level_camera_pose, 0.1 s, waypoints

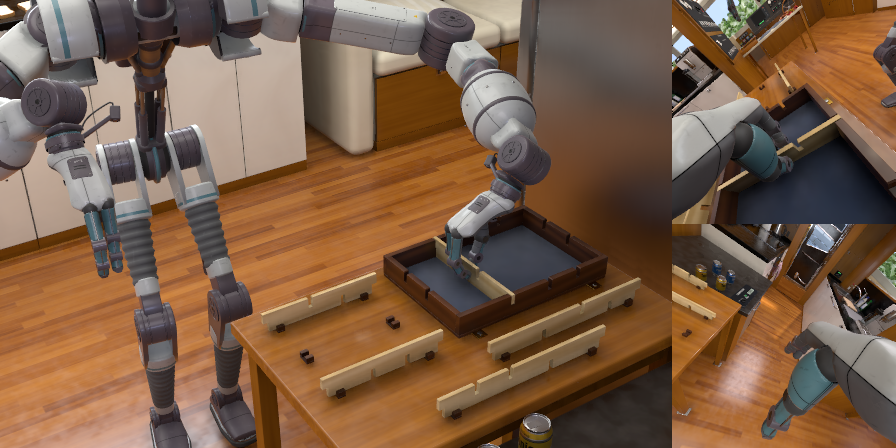R -431 843 1377, 0 100 0, 41 0 -91, 119, tips 21 -14 152, 30 130 154, 6 130 155. L 234 1084 1641, -3 100 -7, 85 6 53, 4, tips 21 -43 153, 30 -67 155, 5 -68 154. Base. Camera 1123, -2 51 86, 100 3 0
R392711594500600500541500409119t500500500i500500500m500500500 L558771660497600493585506553004t500500500i500500500m500500500 B500500500

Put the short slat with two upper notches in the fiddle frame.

L558770660497600493585506553005m500499500
